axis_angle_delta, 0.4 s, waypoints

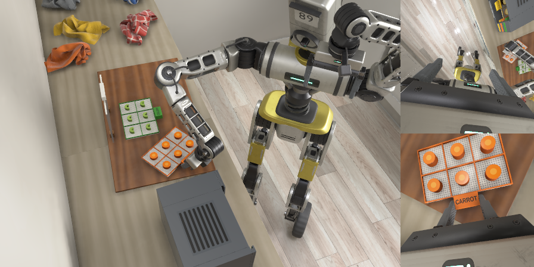R 347 -321 32, -15 -51 -85, -96 29 0, 51. L 330 88 565, 0 0 -100, 0 -100 0, 110. Base. Camera 1175 70 1330, -58 -24 -78, -38 93 0

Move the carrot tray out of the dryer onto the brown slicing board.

right position: 0.0 0.0 -0.6; rotation: -0.55 -0.04 0.83 0.4; gripper: 6.4
left position: 0.0 0.0 -0.1
base: 0.0 0.0 0.0
